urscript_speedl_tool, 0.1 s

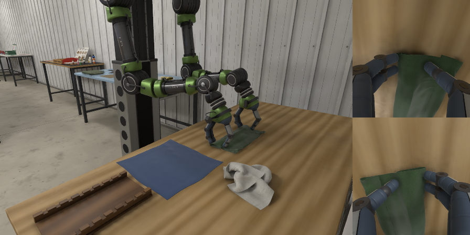R 168 400 816, -2 100 1, -73 -2 69, 43, tips 0 -31 146, 12 29 146, -12 29 146. L 331 400 989, -1 100 2, 77 2 -63, 43, tips 0 31 145, 12 -29 146, -12 -29 146. Base. Camera 1279, 0 34 94, 100 1 0

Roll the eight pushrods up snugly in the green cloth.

speedl(in_tool([0.000, 0.000, 0.000, 0.00, 0.00, 0.00]), a=5) # right
rq_move(167) # right
set_thumb([0.000, 0.000, 0.000]) # right
set_index([0.000, 0.000, 0.000]) # right
set_middle([0.000, 0.000, 0.000]) # right
speedl(in_tool([0.001, -0.002, 0.010, 0.00, 0.00, 0.00]), a=5) # left
rq_move(167) # left
set_thumb([0.000, 0.000, 0.000]) # left
set_index([0.000, 0.000, 0.000]) # left
set_middle([0.000, 0.000, 0.000]) # left
set_base([0.000, 0.000, 0.00])
